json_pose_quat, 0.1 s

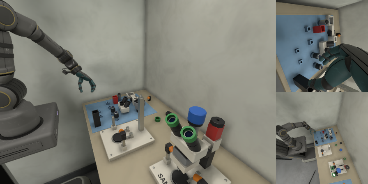R 348 155 956, -13 -52 -85, 95 19 -26, 49, tips 12 9 104, 18 70 105, 4 70 105. Base. Camera 304 -610 1284, 40 80 -44, 89 -45 -1
{"arm": {"position": [0.348, 0.155, 0.956], "rotation": [0.110, 0.584, 0.763, -0.254], "gripper": 0.049, "thumb": [0.012, 0.009, 0.104], "index": [0.018, 0.070, 0.105], "middle": [0.004, 0.070, 0.105]}, "base": [0.000, 0.000, 0.000]}

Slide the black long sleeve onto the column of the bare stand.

{"arm": {"position": [0.350, 0.140, 0.955], "rotation": [0.040, 0.520, 0.815, -0.252], "gripper": 0.048, "thumb": [0.013, 0.008, 0.104]}}
